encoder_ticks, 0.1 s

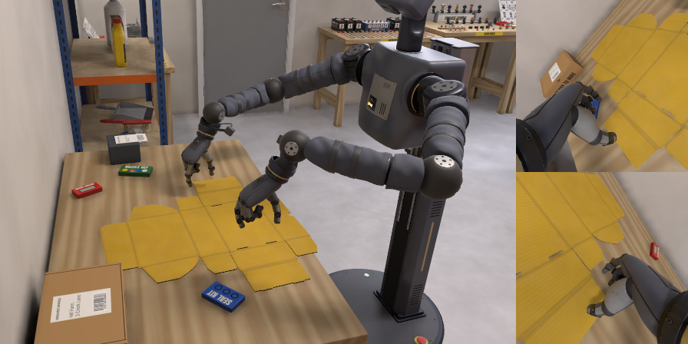R joints 60 35 -65 76 58 -64 14, 637 -192 48, -16 -7 -98, 91 38 -18, 49, tips 16 2 125, 15 89 125, 6 43 74, -10 40 66, -21 39 60. L joints 71 54 -71 96 66 -69 27, 590 264 148, -15 4 -99, -96 25 15, 48, tips 15 -3 124, 15 -89 124, 6 -43 75, -10 -40 66, -21 -39 60. Torso joints 680. Base. Camera 928 1199 778, -30 -84 -45, -95 32 4
2728,2443,1311,2912,2713,1319,2209,49,16,2,125,15,89,125,6,43,74,-10,40,66,-21,39,60,2851,2657,1244,3137,2803,1263,2357,48,15,-3,124,15,-89,124,6,-43,75,-10,-40,66,-21,-39,60,680,0,0,2048

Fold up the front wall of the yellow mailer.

2719,2434,1309,2892,2707,1335,2202,44,16,6,121,15,86,118,6,44,74,-10,40,66,-21,39,60,2807,2634,1235,3060,2804,1321,2285,41,15,-11,120,15,-84,122,6,-43,75,-10,-40,66,-21,-39,60,680,0,0,2048
